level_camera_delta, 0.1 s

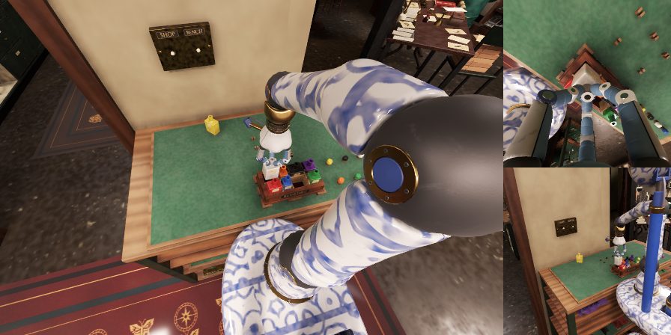R 65 499 377, -1 100 2, 89 0 46, 12, tips 0 -14 146, 13 7 147, -12 7 146. Base. Head -15 55. Camera 661, 0 82 57, 100 0 0

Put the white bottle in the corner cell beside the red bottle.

R500505500500500500489t500511495i485490491m513493493 B500500500
